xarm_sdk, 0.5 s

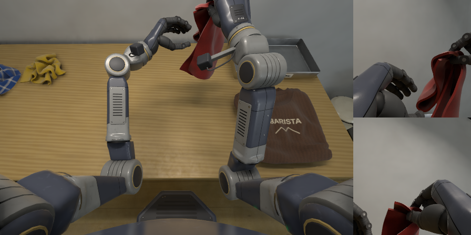R 572 -88 1226, 83 23 -51, 49 13 86, 0, tips 14 53 123, 15 67 125, 6 46 64, -10 43 56, -22 42 51. L 593 -31 1136, 21 -93 -30, -84 -1 -54, 34, tips 15 -23 124, 21 -71 125, 4 -72 125, -12 -72 121, -28 -74 109. Base. Head 0 60. Camera 100 0 1483, 50 0 -87, 0 -100 0
right.set_servo_cartesian([571.5, -87.9, 1225.8, 120.3, -0.4, 105.3])
right.set_gripper_position(0)
right.move_thumb(14.3, 52.7, 122.6)
right.move_index(15.4, 66.7, 124.8)
right.move_middle(6.2, 46.0, 63.7)
right.move_ring(-10.0, 43.2, 56.0)
right.move_little(-21.9, 41.6, 51.0)
left.set_servo_cartesian([593.4, -31.4, 1136.1, -118.8, -51.6, -144.1])
left.set_gripper_position(299)
left.move_thumb(15.1, -22.8, 123.9)
left.move_index(20.9, -71.4, 125.2)
left.move_middle(4.2, -71.5, 125.1)
left.move_ring(-12.1, -71.7, 121.5)
left.move_little(-27.5, -74.3, 109.1)
base.move(0.0, 0.0, 0.0)
head.move(0.0, 60.2)

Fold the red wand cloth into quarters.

right.set_servo_cartesian([571.5, -87.8, 1226.0, 120.3, -0.4, 105.3])
right.move_thumb(20.5, 84.5, 103.3)
right.move_index(21.8, 30.7, 107.7)
right.move_middle(6.3, 45.4, 62.7)
right.move_ring(-10.3, 42.8, 55.5)
right.move_little(-21.5, 41.5, 51.0)
left.set_servo_cartesian([602.2, -51.4, 1122.2, -118.8, -51.6, -144.1])
left.set_gripper_position(300)
left.move_thumb(15.2, -22.6, 123.9)
left.move_index(20.9, -71.5, 125.2)
left.move_middle(4.2, -71.6, 125.1)
left.move_ring(-12.1, -71.6, 121.5)
left.move_little(-27.5, -74.1, 109.0)
base.move(0.0, -0.2, 0.0)
head.move(-0.1, 60.2)
